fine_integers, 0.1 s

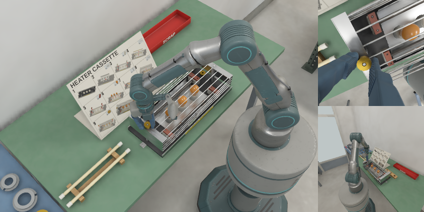R 400 334 128, -8 -9 -99, -65 -75 12, 28. Base. Camera -171 858 1347, 41 -41 -82, -72 -69 -2
40014,33439,12785,28416,-10559,-677,2812,0,0,0

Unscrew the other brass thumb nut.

40802,33201,12848,30094,-2446,-96,1921,14,12,5
